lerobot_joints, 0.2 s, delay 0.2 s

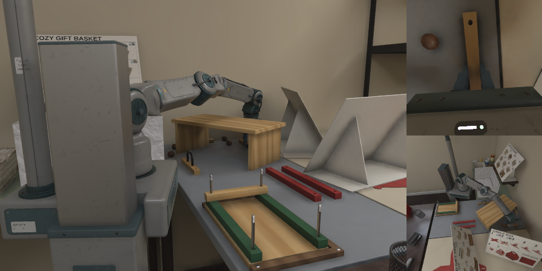R joints 28 80 -36 29 47 70 118, 695 -416 19, 21 5 -98, 24 -97 1, 21. Torso joints 606. Base. Camera -739 -210 350, 98 0 -20, 0 -100 -2
{"j1.pos": 28.0, "j2.pos": 80.3, "j3.pos": -35.6, "j4.pos": 28.6, "j5.pos": 47.4, "j6.pos": 69.8, "j7.pos": 117.9, "grip.pos": 19, "t1.pos": 606.2, "forward.pos": 0.0, "left.pos": 0.0, "turn_left.pos": 0.0}

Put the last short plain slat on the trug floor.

{"j1.pos": 27.8, "j2.pos": 76.8, "j3.pos": -37.8, "j4.pos": 29.1, "j5.pos": 45.3, "j6.pos": 73.1, "j7.pos": 123.1, "grip.pos": 0, "t1.pos": 606.2, "forward.pos": 0.0, "left.pos": 0.0, "turn_left.pos": 0.0}
